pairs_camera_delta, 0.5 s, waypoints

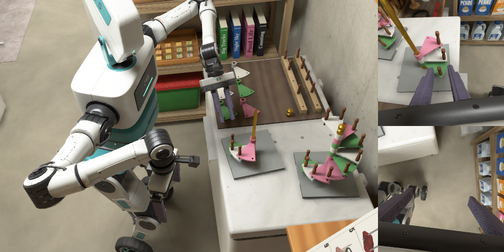R -57 213 1136, 6 65 76, -26 74 -62, 128. L 146 -30 1466, 26 96 11, -95 27 -14, 31. Base. Camera 1248, -6 -65 -76

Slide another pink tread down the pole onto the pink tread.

R: position x=+0 y=+0 z=+0 rotation rx=-0.1 ry=+0.0 rz=+0.0 | L: position x=-13 y=-124 z=+148 rotation rx=+6.8 ry=-8.4 rz=-4.9 grip=+8 | base forward=+0 left=+0 turn_left=+0.0
